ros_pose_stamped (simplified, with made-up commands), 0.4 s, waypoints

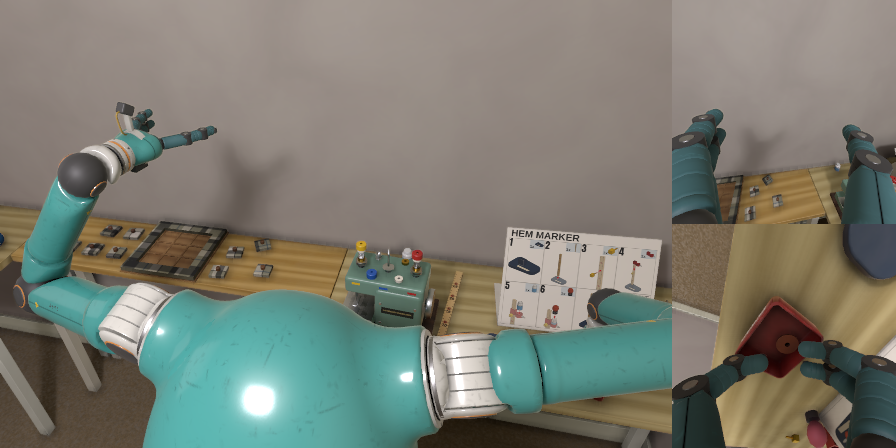R 429 -539 32, 13 -12 -98, 89 45 6, 30, tips 0 -24 129, 12 22 132, -12 24 131. L 416 341 567, 98 -17 -7, -17 -99 -2, 126, tips 0 75 145, 12 -74 147, -12 -74 147. Base. Camera -401 -199 985, 78 22 -59, 24 -97 -4
right_pose: {position: {x: 0.4292, y: -0.5386, z: 0.0318}, orientation: {x: 0.526, y: 0.846, z: -0.019, w: 0.086}}
right_gripper: {position: 0.0300}
right_thumb: {thumb_x: 0.0000, thumb_y: -0.0243, thumb_z: 0.1286}
right_index: {index_x: 0.0115, index_y: 0.0219, index_z: 0.1315}
right_middle: {middle_x: -0.0115, middle_y: 0.0237, middle_z: 0.1312}
left_pose: {position: {x: 0.4163, y: 0.3415, z: 0.5667}, orientation: {x: 0.728, y: -0.068, z: 0.680, w: 0.052}}
left_gripper: {position: 0.1261}
left_thumb: {thumb_x: 0.0000, thumb_y: 0.0752, thumb_z: 0.1454}
left_index: {index_x: 0.0115, index_y: -0.0741, index_z: 0.1465}
left_middle: {middle_x: -0.0115, middle_y: -0.0741, middle_z: 0.1465}
base: {forward: 0.0000, left: 0.0000, turn_left: 0.000}

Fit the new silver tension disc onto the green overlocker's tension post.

right_pose: {position: {x: 0.4257, y: -0.4852, z: 0.0781}, orientation: {x: 0.600, y: 0.797, z: -0.015, w: 0.064}}
right_gripper: {position: 0.0371}
right_thumb: {thumb_x: 0.0000, thumb_y: -0.0283, thumb_z: 0.1295}
right_index: {index_x: 0.0115, index_y: 0.0261, index_z: 0.1305}
right_middle: {middle_x: -0.0115, middle_y: 0.0259, middle_z: 0.1311}
left_pose: {position: {x: 0.4159, y: 0.3417, z: 0.5668}, orientation: {x: 0.728, y: -0.068, z: 0.680, w: 0.052}}
base: {forward: 0.0000, left: -0.0001, turn_left: 0.000}
